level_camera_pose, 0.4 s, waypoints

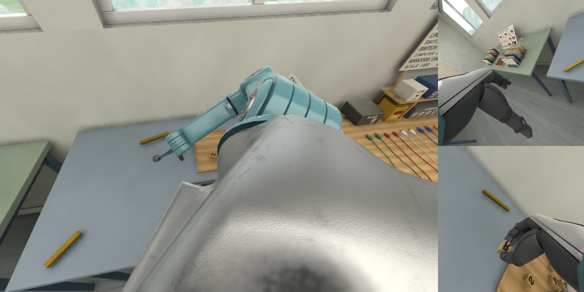R -162 601 446, 1 100 1, -29 -1 96, 23, tips 15 27 124, 23 65 125, 6 65 125. L -468 306 -235, 0 100 0, 94 0 -34, 96, tips 15 12 123, 21 -106 124, 4 -106 125. Base. Head -70 51. Camera 685, 0 77 63, 100 0 0
R460650362501600501471499596023t500500500i500500500m500500500 L383576191500600500594500466096t500500500i500500500m500500500 B500500500 E500500

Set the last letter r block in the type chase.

R467650350500600500414500551008t501512496i499493498m500495498
